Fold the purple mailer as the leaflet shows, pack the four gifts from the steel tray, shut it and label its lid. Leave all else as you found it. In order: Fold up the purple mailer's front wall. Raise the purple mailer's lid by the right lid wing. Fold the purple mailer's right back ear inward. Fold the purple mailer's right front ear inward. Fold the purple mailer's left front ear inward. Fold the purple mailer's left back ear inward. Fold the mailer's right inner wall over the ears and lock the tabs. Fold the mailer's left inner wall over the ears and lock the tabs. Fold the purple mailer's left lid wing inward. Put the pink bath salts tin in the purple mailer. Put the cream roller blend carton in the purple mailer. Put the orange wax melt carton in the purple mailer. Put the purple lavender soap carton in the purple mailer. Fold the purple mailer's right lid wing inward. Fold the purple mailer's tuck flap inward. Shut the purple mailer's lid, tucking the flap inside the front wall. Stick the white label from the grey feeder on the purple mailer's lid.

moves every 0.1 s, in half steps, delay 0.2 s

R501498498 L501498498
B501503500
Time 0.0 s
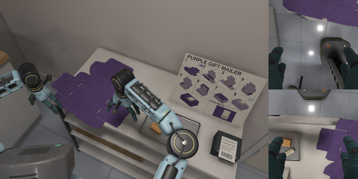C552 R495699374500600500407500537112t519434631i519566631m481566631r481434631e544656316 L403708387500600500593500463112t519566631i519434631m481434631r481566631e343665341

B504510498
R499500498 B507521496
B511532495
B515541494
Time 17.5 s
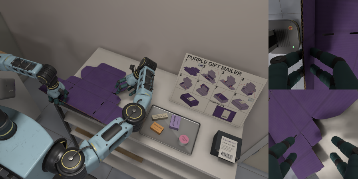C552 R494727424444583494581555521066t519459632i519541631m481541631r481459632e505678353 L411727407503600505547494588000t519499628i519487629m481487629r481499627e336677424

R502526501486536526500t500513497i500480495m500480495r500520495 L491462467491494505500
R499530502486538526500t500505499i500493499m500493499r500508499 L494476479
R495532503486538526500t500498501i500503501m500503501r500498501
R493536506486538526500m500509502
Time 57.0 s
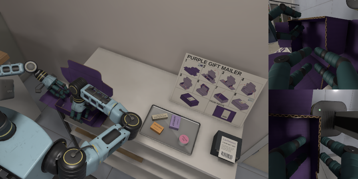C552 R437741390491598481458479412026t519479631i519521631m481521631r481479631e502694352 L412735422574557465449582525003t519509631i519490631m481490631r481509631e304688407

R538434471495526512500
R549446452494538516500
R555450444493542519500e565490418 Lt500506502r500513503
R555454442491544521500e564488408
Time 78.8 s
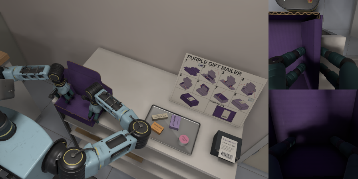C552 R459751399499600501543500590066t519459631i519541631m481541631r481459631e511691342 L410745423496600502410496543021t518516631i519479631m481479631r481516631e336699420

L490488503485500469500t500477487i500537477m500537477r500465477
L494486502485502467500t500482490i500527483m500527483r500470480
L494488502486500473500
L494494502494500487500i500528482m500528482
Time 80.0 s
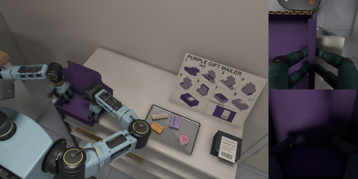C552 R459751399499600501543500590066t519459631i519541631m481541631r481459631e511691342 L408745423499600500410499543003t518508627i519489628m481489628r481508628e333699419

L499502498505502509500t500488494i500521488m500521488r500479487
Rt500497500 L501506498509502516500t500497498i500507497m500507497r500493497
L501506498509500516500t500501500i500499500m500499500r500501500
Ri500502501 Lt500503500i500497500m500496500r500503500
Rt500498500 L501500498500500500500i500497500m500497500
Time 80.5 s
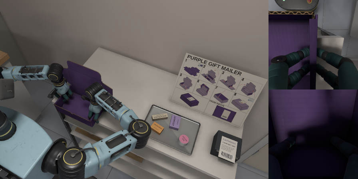C552 R459751399499600500543500590066t519459631i519541631m481541631r481459631e511691342 L408745423495600502410495543004t518509628i519489628m481489628r481509628e335699420

L502498499497500495500
L502494499493500488500
L502486499491500484500
L500466500491500482500m500501500
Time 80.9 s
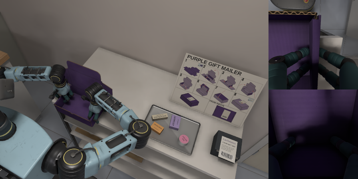C552 R459751399499600501543500590066t519459631i519541631m481541631r481459631e511691342 L408746423492600504410491543010t518512628i519486629m481486629r481512629e337699420

L500446500493500483500
L500430500494500485500r500499499
L496430501494500485500
L481452507488500478500
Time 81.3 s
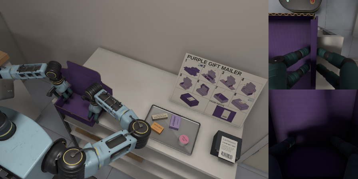C552 R459751399499600501543500590066t518459631i519541631m481541631r481459631e511691342 L409741423502600499410502543011t518513628i519485629m481486629r481513629e333698419

Rt500498501i500502501 L469478515486500473500t500502501i500499501m500498501r500502501
L469496515488500478500t500505502i500497502m500496502r500505502
L482500509494500487500t500506503i500496502m500495502r500506503
Lt500505502i500496501r500505502
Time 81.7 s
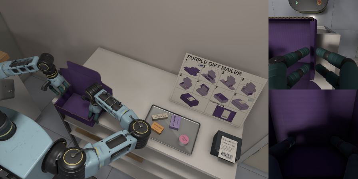C552 R459751399499600501543500590066t519459631i519541631m481541631r481459631e511691342 L407732424513599493411515542011t518513628i519485629m481486629r481512628e326695418

L500500500i500497501m500497501r500504501
hold
Rt501497501 Lt500501500
R501492496 L499506498
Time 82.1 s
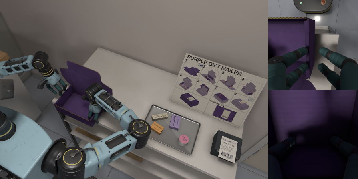C552 R459751399499600501543500590066t518459631i519541631m481541631r481459631e511691342 L404732425519598491412521542021t518519631i519481631m481482631r481518631e321695416

R499450496i500502500 L496516499m500499500
R497404495 L494522500
R494370493t500502499i500496499m500495500r500505500 L493524498
R488362495500500500500t499511499i500483499m500483499r500517499 L495522497
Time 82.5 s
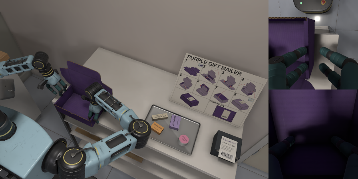C552 R459749399500600500543500590069t519457632i519542632m481541631r481459631e511691342 L404733425519598491412521542023t518520631i519480631m481481631r481520631e320695416

R478364504502500501500t499507499i500491500m500490500r500510500 L497524497
R468368513503498503500t499511500i500488500m500488500r500512500e482442534 L499526498
R458370520505498505500t500512500i500495500m500496501r500505500e475434540
R454372523505498505500t500511500i500495500m500496500r500505500e472426536 L498510499t500506500i500494501m500494501r500506500
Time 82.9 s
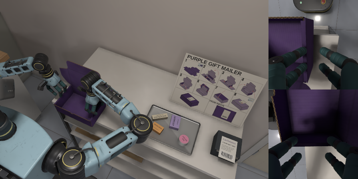C552 R458728398500600501544499590052t519464631i519532631m481531631r481470631e511683344 L404735425520598491412522542024t518520631i519480630m481480631r481520631e319695415

R452372523507500504500t500506500i500495500m500496500r500503500e469410531 L498484499i500492501m500492501
R450372524508500506500t500507498i500488497m500488497r500512497e464410528 L492470502494496502500i500492501m500492501
R449372520508500506500t500515494i500475491m500475491r500525491e461408523 L482464509485486498500i500494501
R449378526508500506500t500499500i500499500m500501500r500499500e452414523 L471470516473476493500i500499500m500499500
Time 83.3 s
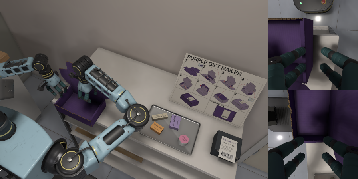C552 R451707402497600504543497590035t518476631i519527631m481526631r481475631e507671351 L403736425520598490412522542031t518524631i519476631m481476631r481523631e319695415

R449388543508500506500t500495502m500508503e441424528 L464476522466470490500i500502500m500502500
R450416569510498508500i500512504r500487504 L463482524464468489500
R455450595510498508500i500506502 L463484524464468489500
R460478614510500508500 L463484524464468489500
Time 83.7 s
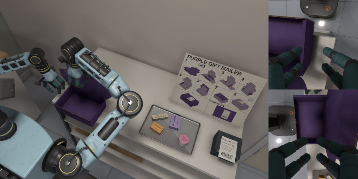C552 R442686408494599508543495590021t518480630i519517629m481517629r481483629e499656355 L400731427524595481409529529037t518526631i519472631m481472631r481525631e316693414

R463494624510500506500 L463484524464468491500
R470514605510500506500t500502499i500496499m500496499r500503499 L463484522464468491500
R482540565t500506498i500490497m500490497r500509498 L463484522464468489500
R492564525t500502500i500496499m500496499r500503500 L464484522464466489500
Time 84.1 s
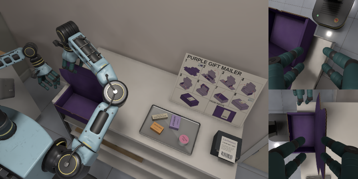C552 R435679425490599512543493590029t518477631i519523631m481523631r481477631e486652363 L394728432534588467408538505036t518526631i519474631m481474631r481526631e310692410

R501576504t500505499i500492498m500492498r500508498 L466482521464466489500
R501584496t500502501i500499501m500498501r500502501e525536500 L471484522464468491500
R500592494t500503501 L473484524464468491500
R498582494t500502501i500499502m500499502r500501502 L480486526464468489500
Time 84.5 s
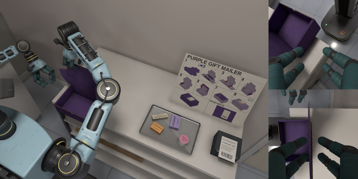C552 R432687434488598515543491590019t518481630i519516629m481516630r481483630e482656366 L388725435547577457412542479036t518526631i519474631m481474631r481526631e306690407

R500554494t500504500i500498501m500497501r500503501 L486488526464468489500
R501526496t500505500i500497500m500496500r500504500 L497488528464468489500
R503510495i500495500m500495500r500505500 L503488528464468489500
Rt500504500m500495500r500505500 L514488529464468489500
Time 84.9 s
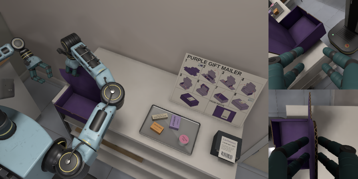C552 R432701433488598516543491590013t518485631i519514631m481514631r481486631e485662366 L384722440560564452420540454036t518526631i519474631m481474631r481526631e304690406

R501504496t500504500i500496500m500496500r500505500 L523488531464468489500e515512510
Rt500504500i500496500m500495500r500505500 L532488535464468489500
Rt500504500i500496500m500498500r500501500 L535490536464468491500
R501500498t500501500i500498499m500497499r500503499 L538490535464466491500
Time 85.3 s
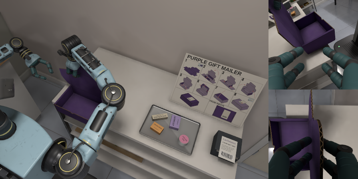C552 R432702433488598516543491590003t518491631i519510631m481509631r481491631e486663366 L386720445572550452433532433036t518526631i519474631m481474631r481526631e306692407

Rt500511494i500483491m500482490r500519490 L538490535464466489500
Rt500520488i500470480m500469479r500532479 L540490535464466489500
Rt500525483i500463471m500463470r500537470 L540490535464468489500
Rt500523485i500464472r500536471 L542490534464468489500
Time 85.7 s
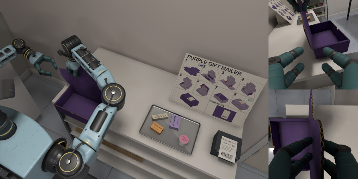C552 R432702433488598516543491590000t518493631i519508631m481507631r481492631e486663366 L392718452583536457449519416036t518526631i519474631m481474631r481526631e309695408

Rm500464471r500536472 L542490534464466489500
L534492528471472491500e516526500
L521494515482482494500
hold
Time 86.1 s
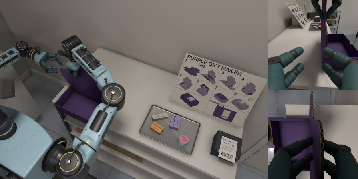C552 R432703433488598516543491590000t518495629i519507630m481506630r481494630e486663366 L400717458592523467466503406036t518526631i519474631m481474631r481526631e312698409

L502498499
hold
hold
hold
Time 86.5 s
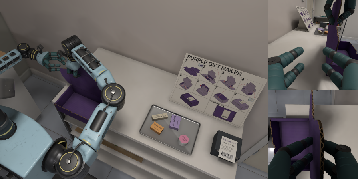C552 R432703433488598516543491590000t518495629i519507630m481506630r481494630e486663366 L402716461595518473473495404036t518526631i519474631m481474631r481526631e313701409

hold
R501498496
hold
R503498495
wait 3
L534496479504500499500
L559494459508500498500
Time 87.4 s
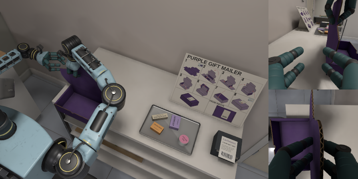C552 R432702433488598516543491590000t518495629i519507630m481506630r481494630e486663366 L402716461595518473473496404036t518526631i519474631m481474631r481526631e313701409

L550492441
L519494433
L493496427502504499500e460500467
L492498423499510498500
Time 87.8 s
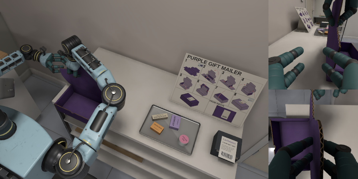C552 R432703433488598516543491590000t518495629i519507630m481506630r481494630e486663366 L409715456595518473473499404036t518526631i519474631m481474631r481526631e312702408

L508498423499516498500t500502501
L530498428500520500500
L550498439500524500500t500503501
Ri500466474r500534474 L563498450500524500500t500505501
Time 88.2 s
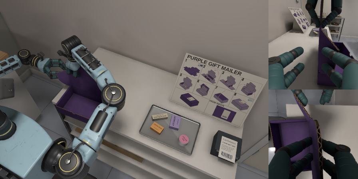C552 R432703433488598515542491590000t518493630i519506630m481507631r481494630e486663366 L408715444594517470469499405034t518524631i519474631m481474631r481526631e306701403

L567498463t500506501
L563500473t500496501i500506500m500506500r500495500
L552498484500504500500t500488500i500512500m500512500r500489500
L539498492500504500500t500499500i500512500m500512500r500489500
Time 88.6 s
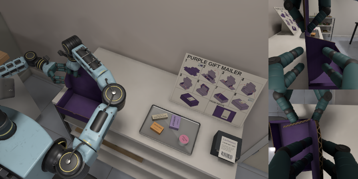C552 R433703433488598515542491590000t518493630i519506630m481507631r481494630e486663366 L417715436589517458458499409036t518526631i519474631m481474631r481526631e312705406

Ri500466473m500463470r500535473 L528498497500506500500t500497498i500507497m500507497r500494498
R499498498 L522498498500506500500t500496498i500506497m500505497r500496498
L518500499500506500500t500494498i500505497m500505497r500496498
L517498502502506499500t500492498i500510497m500509497r500491497
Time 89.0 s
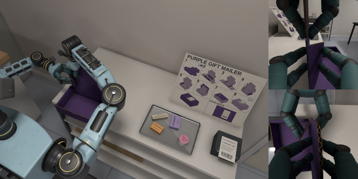C552 R432703433488598515543491590000t518494630i519506630m481507631r481494630e486663366 L424715434588517456455499411022t518521631i519483631m481483631r481516631e317707408

L513500503t500493498i500510497m500509497r500491497
L511498501502506499500t500496499i500506498m500506498r500494498
Lt500502500i500499500m500499500r500501500
L501498498500502500500t500506501i500495501m500494501r500505501
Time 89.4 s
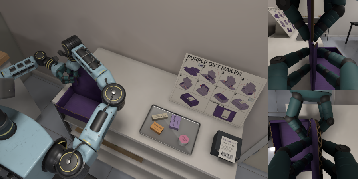C552 R432702433489598515543491590000t518494630i519506630m481507630r481494630e486663366 L426715435586517452452499412008t518513629i519489628m481489628r481512628e321708410

L497498497500498500500t500507501i500493501m500492501r500506501
L493498498500496500500t500508501i500492501m500492501r500507501
L491498496500494500500t500509501i500491501m500491501r500510501
L486498495500494500500t500509502i500492502m500492502r500510502
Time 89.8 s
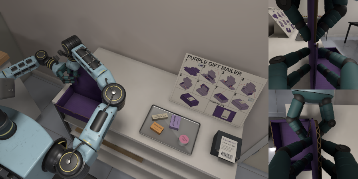C552 R432702433488598516543491590000t518494630i519506630m481507631r481494630e486663366 L427715435586517451451499413015t518517629i519486629m481486628r481516629e322708410

L479500497500494500500t500507502i500494502m500494502r500509502e475488492
L469500502501494502500t500505501i500496501m500496502r500503501
L451500509501494502500
R503498497 L432498518500494500500t501500500m500498500r500499500
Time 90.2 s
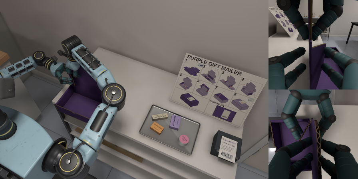C552 R432702433488598516543491590000t518494630i519506630m481507631r481494630e486663366 L424715435587517454454499411035t518528631i519477631m481477630r481526631e319708409

R522498504t500523486m500463469 L416498527t500498500i500499500m500499500
R543498513 L410494535502498501500t500495500i500502500m500502500r500496500
R561498519 L425468543507500512500t500494500
R568498521 L443436550513500525500t500497499i500501500m500501500r500499500
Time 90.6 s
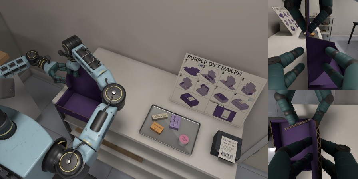C552 R433702433488598516543491590000t518494630i519506630m481506630r481494630e486663366 L414715438589517457457499410039t519530632i519475631m481474631r481527631e312704406

R570498523 L459412555518500537500t500494498i500508498m500508498r500492498
R570500523 L466408551519500538500t500499500i500501500m500501500r500499500
R568500521 L476432535514500527500t500495499i500506498m500506498r500493498
R563500520t500517490i500473481m500470479r500528481 L488462518508500514500t500500501i500497501m500497501r500502501
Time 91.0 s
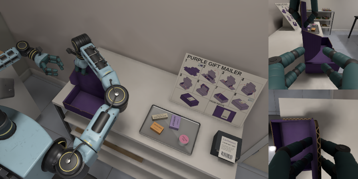C552 R443702437488598516543491590000t518494630i519506630m481506630r481494630e489664364 L403708446586529459457500410031t519524631i519477631m481477631r481523631e310697408

R545498513t500506497i500490495m500489494r500510495
R524498506t500499500i500501500m500501500r500499500 Li500497501r500504501
Rt500497500i500503500m500503500r500497500
Rt500495500i500504500m500505500r500496500
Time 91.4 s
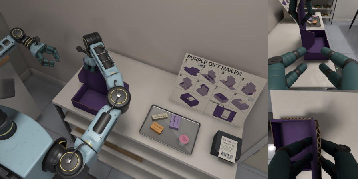C552 R454702441488598516543491590000t518493630i519507630m481507630r481493630e491664363 L400700451582542461457500410028t519522631i519478630m481478631r481521631e312693411

Rt500482501i500518500m500518500r500482500
Rt500471501i500529500m500529500r500471500
Rt500464501i500536500m500536500r500464500
Rt500468500i500534500m500534500r500466500
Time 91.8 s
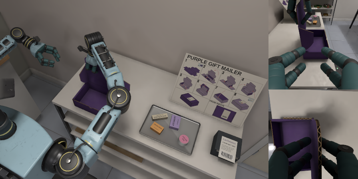C552 R455702441488598516543491590012t518485630i519513631m481514631r481487631e491664363 L400700451582542461457500410029t519523631i519477631m481477631r481523631e312693411

hold
hold
hold
hold
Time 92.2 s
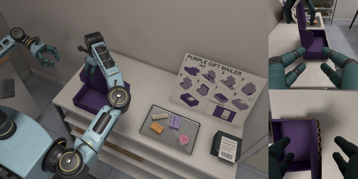C552 R455702441488598516543491590090t518446631i519552632m481552632r481448632e491664363 L400700451582542461457500410029t519523631i519477631m481477631r481523631e312693411

hold
R505492495
R527462484
R553426473e523464477
R571398464
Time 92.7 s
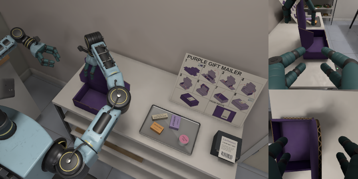C552 R455702441488598516543491590097t518443631i519557631m481557632r481444631e491664363 L400700451582542461457500410029t519523631i519477631m481477631r481523631e312693411

R582390457500498500500
R590410451499486498500
R599440444499474496500
R604474439498462494500
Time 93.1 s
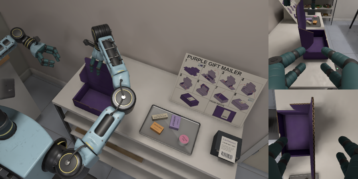C552 R466686436488598516542490590097t518443631i519557631m481557631r481444631e495658359 L400700451582542461457500410029t519523631i519477631m481477631r481523631e312693411

R603498437498456492500
R601512436498452492500e552512449
R599518436498450492500e550514445
R596520435498450492500e546514446
